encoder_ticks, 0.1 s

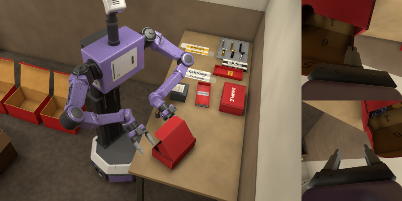R joints 99 51 44 131 -152 -89 146, 502 -201 163, 87 -7 -49, 9 100 2, 70. L joints 59 33 79 114 -160 -105 139, 517 67 135, 92 6 -38, -9 99 -6, 2. Torso joints 826. Base. Camera 1051 -803 1440, -45 50 -74, 73 68 2
3177,2628,2552,3544,319,1035,3711,70,2722,2419,2950,3346,222,854,3632,2,826,0,0,2048

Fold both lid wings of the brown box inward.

3365,2626,2604,3507,778,1167,3361,71,2723,2422,2950,3349,221,855,3632,0,825,0,0,2048
